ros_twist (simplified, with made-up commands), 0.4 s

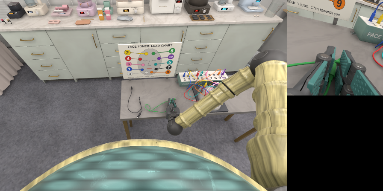R 647 -190 29, 94 -8 -32, -9 -100 -1, 12. Base. Camera 123 -1 810, 60 0 -80, 0 -100 0

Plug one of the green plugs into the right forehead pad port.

twist: {linear: {x: -0.001, y: 0.000, z: -0.004}, angular: {x: 0.00, y: 0.00, z: 0.00}}
gripper: {position: 0.006}
cmd_vel: {linear: {x: 0.000, y: 0.000}, angular: {z: 0.000}}
